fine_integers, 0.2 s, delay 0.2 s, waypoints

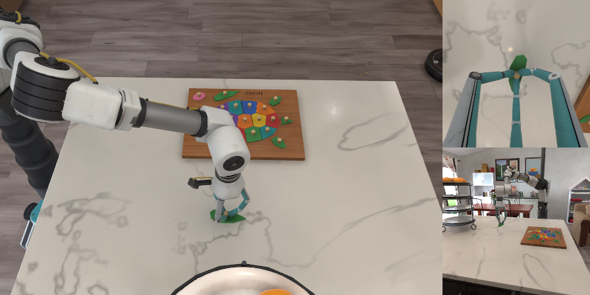R -61 -815 76, -1 1 -100, 100 -3 -1, 9, tips 0 -10 198, 10 6 199, -9 5 199. Base. Camera -501 -992 1013, 55 24 -80, 39 -92 0
-6122,-81521,7621,-22377,-21794,4,852,0,-979,19827,1033,584,19871,-894,516,19878,0,0,0

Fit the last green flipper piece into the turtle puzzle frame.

6503,-75728,7506,-24046,-19701,-282,0,0,27,19448,-454,-307,19191,514,-288,19267,16,24,5
